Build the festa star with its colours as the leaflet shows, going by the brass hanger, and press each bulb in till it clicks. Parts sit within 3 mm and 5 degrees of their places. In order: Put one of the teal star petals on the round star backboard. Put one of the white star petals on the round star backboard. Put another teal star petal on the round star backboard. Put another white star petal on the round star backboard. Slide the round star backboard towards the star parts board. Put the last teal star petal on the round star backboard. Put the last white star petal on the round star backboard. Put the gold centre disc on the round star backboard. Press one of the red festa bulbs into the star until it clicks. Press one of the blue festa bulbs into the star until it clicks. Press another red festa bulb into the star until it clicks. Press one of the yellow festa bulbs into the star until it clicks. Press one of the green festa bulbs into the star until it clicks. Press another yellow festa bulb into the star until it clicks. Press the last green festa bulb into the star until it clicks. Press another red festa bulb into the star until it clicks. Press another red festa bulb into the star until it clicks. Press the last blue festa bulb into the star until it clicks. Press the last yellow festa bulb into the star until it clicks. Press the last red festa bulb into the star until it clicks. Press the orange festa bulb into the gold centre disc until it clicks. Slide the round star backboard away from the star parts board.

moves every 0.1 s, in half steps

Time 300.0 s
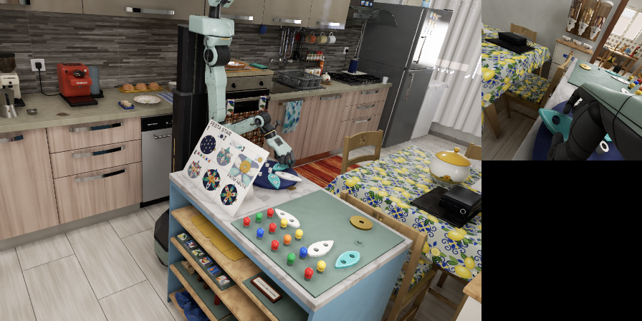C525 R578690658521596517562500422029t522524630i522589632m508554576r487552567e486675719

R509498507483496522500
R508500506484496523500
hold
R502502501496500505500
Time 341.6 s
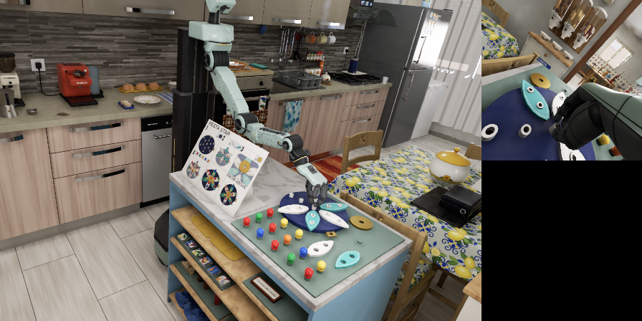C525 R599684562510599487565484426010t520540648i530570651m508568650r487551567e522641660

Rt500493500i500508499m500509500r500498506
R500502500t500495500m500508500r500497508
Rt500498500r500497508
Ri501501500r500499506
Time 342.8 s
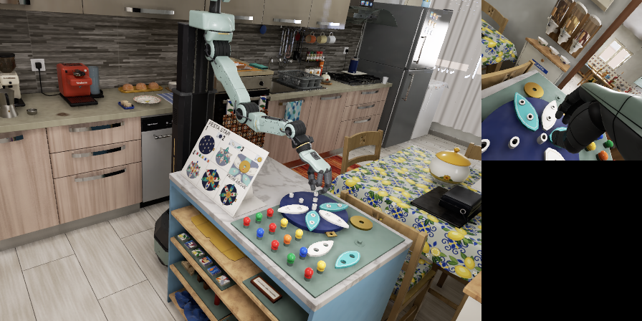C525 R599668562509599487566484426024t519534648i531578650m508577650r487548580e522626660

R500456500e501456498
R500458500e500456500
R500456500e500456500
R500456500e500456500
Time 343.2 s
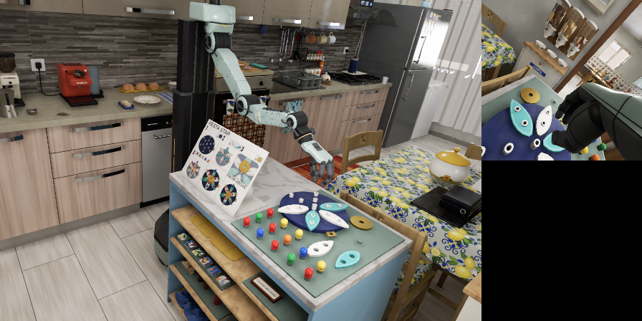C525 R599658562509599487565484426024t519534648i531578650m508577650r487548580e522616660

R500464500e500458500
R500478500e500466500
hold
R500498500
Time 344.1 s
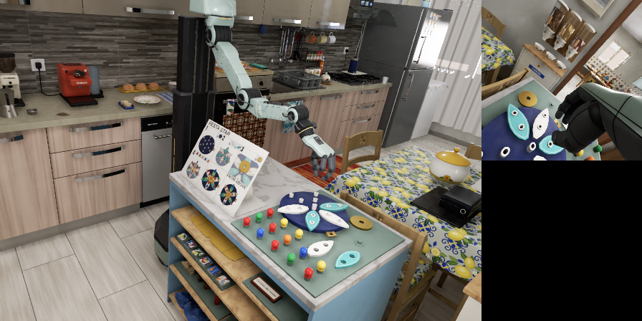C525 R599653562509599487565484426024t519534648i531578650m508577650r487548580e522610660

Rt500481503i497522504m499482483
Rt500467502i495533502m499476463
Rt501464499i492536497m500481450
Rt500471496i493525495
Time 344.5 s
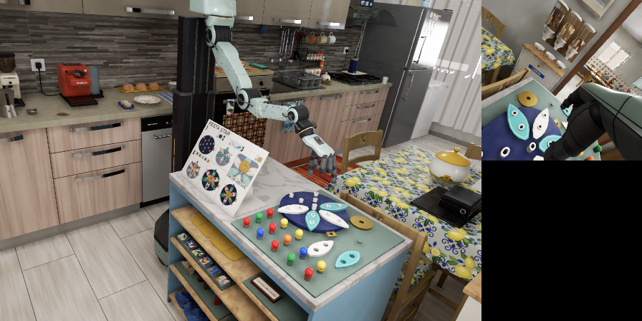C525 R599653562509599487565484426067t520498650i524618651m507551602r487548580e522610660

Ri494513496
Rm500500494
Rm500501495
R499500502t500506501i499498500
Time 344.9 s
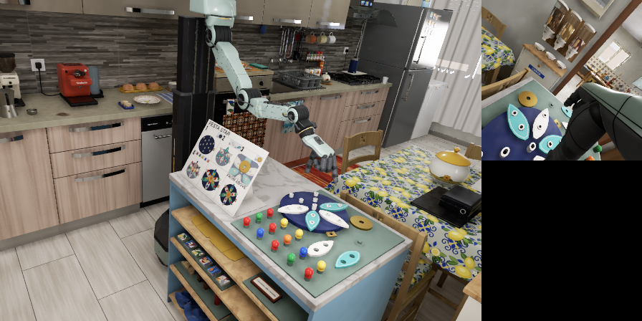C525 R599653562509599487565484426082t519488647i520625648m508552590r487548580e522610660

R495496509t500510501i499495501
R491488518500498500500t500512501i500492501
R482478532t500511500i500491501
R473470545501496498500t500510500i500490500
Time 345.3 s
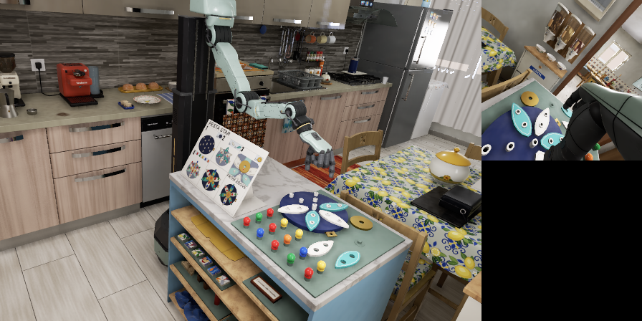C525 R596649568510599487566484427062t519503649i519614650m508552589r487548580e520614663

R467464555t500510500i500490500
R463460560502496501500t500509496i500490500
R467462558502494501500t501511489i500490496
R472468549t501509487i500490490
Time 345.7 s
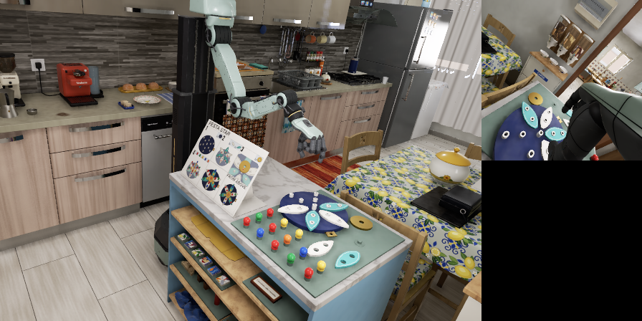C525 R589641580511598487569483429040t520517642i519600647m508552589r487548580e515624670

R474472543503496500500i500494492
R474472543i501496492
R474472543502496501500t500501497i501497493
R475472544502496501500t498500499i501498496
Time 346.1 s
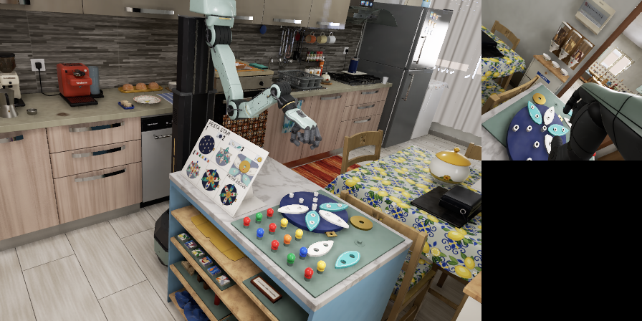C525 R583634590512598487570483431034t520520634i521593636m508552589r487548580e511629675

R475472544502496501500t500499500i500500499
R475472544
R469466552503496500500
R462456564503494500500
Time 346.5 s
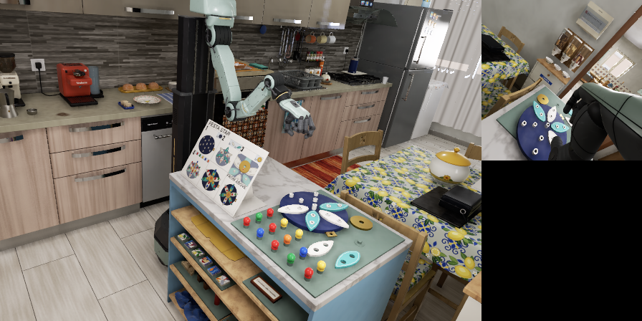C525 R576627601513598488572482433035t520519635i521593636m508552589r487548580e509633678

R462458564502494501500
R468462556502496501500
R478474541503496500500
R486484524
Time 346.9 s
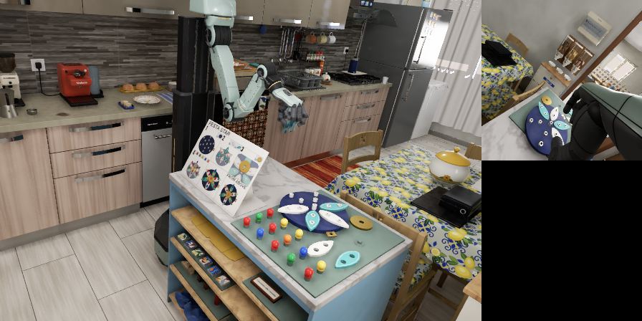C525 R570620613514598488574482435035t521519635i521593636m508552589r487548580e506635681

R491492511
hold
hold
hold
hold
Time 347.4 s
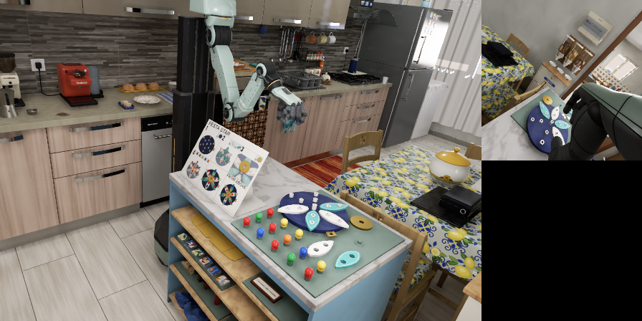C525 R569619613513598489574482435035t521519635i521593636m508552589r487548580e506635681

R501500498
R501502498
R501502498
hold
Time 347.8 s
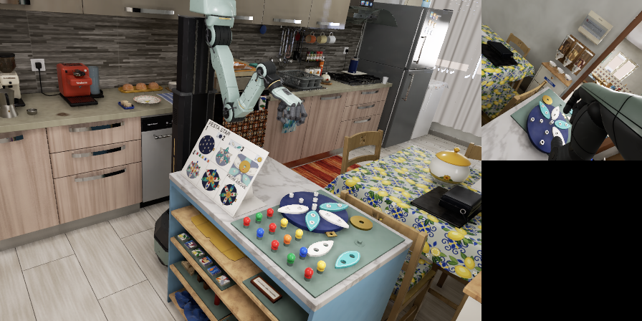C525 R569620613513598489574483435035t521519635i521593636m508552589r487548580e506635681

hold
hold
B499500497
B498500491
B497500484
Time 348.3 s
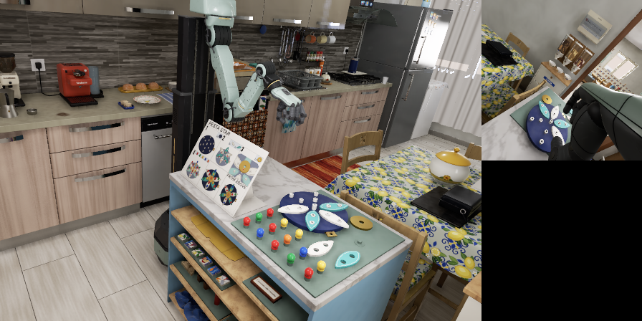C525 R568620612513598489574483435035t521519635i521593636m508552589r487548580e505635681

B495500478
B494500473
R497500500 B493500468
B492500463
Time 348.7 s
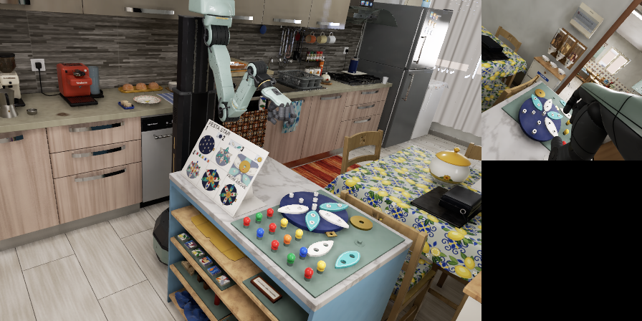C525 R555620606512598488568483429035t521519635i521593636m508552589r487548580e499635680

B490500458
B489500453
R498498499 B489501449
B488501445
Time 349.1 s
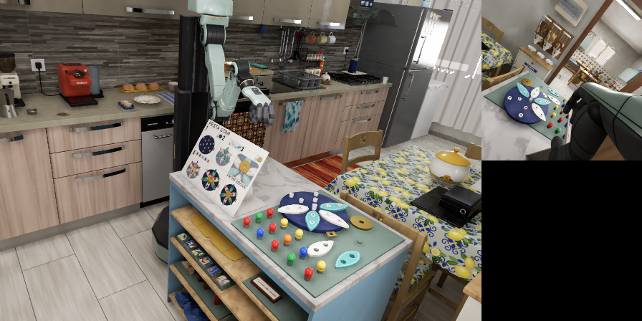C525 R531620598510598486557483420035t521519635i521593636m508552589r487548580e486635679

R498500499 B487501442
B486501440
B486501437
B486501435
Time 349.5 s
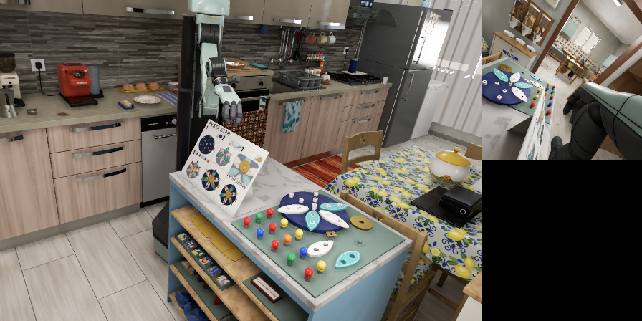C525 R499620593507598484541483411035t521519635i521593636m508552589r487548580e470635681

B485501434
B485501433
B485501432
B485501433
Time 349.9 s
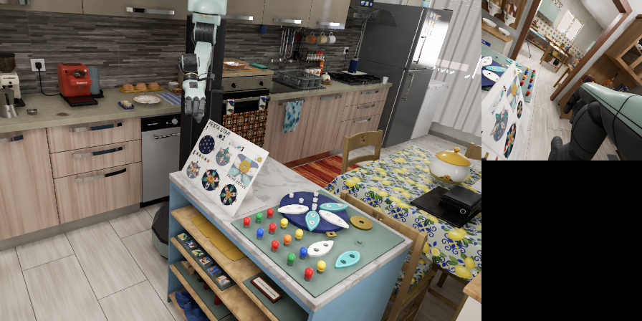C525 R463620594504598483521483404035t521519635i521593636m508552589r487548580e453635687

B485501434
B485501434
B485501436
B486501439
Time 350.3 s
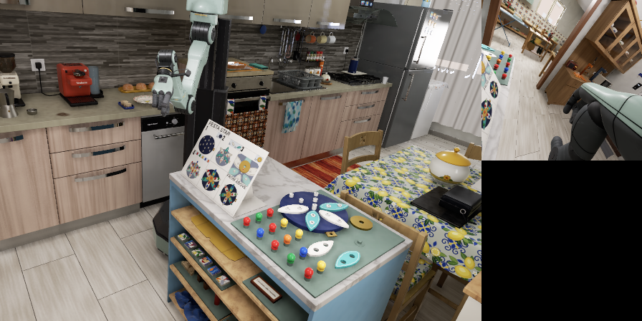C525 R429620603501598483501483402035t521519635i521593636m508552589r487548580e438635695

B487501441
B488501444
B488501448
B489501452
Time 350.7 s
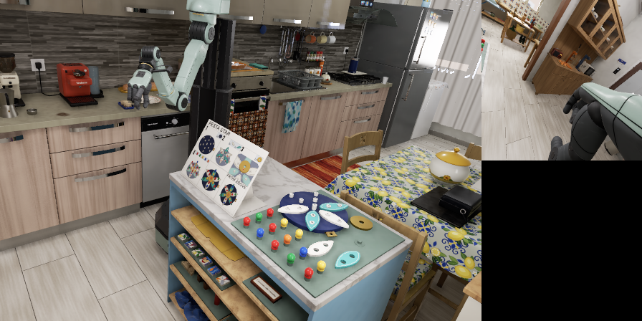C525 R402620616498598483484483403035t521519635i521593636m508552589r487548580e427635705

B490501457
R502500499 B491501461
B493501467
B494500472
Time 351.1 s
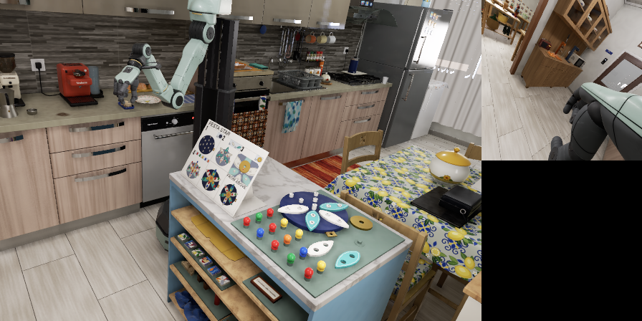C525 R384620628495598483472482406035t521519635i521593636m508552589r487548580e420635713

B495500477
R502500499 B496500482
R503500498 B497500487
hold
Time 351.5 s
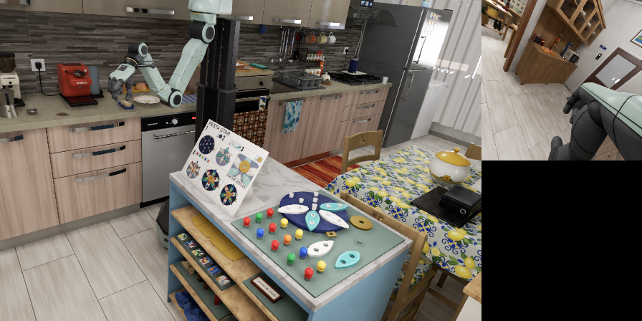C525 R377620634494598483467483407035t521519635i521593636m508552589r487548580e418635717

B502500496
B509500490
B518500480
R495502499 B526500469
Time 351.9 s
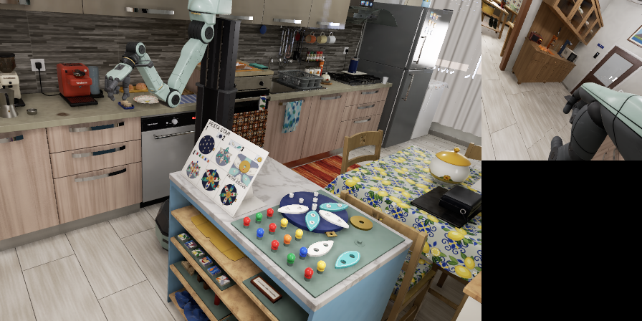C525 R371619634493598483464482408035t521519635i521593636m508552589r487548580e414635715

B534499460
B540498452
B546498447
R496500501 B550498443
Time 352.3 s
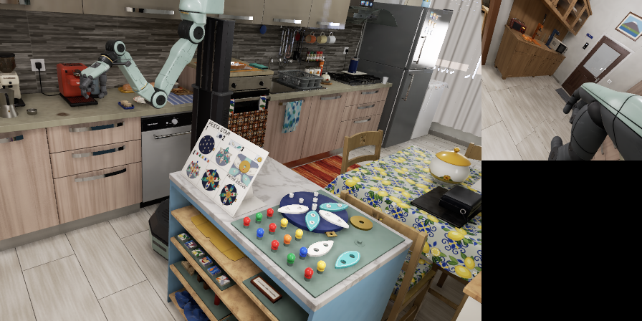C525 R342620633491598485452482414035t521519635i521593636m508552589r487548580e396635708

B553497439
B555497435
B556497436
B555497438
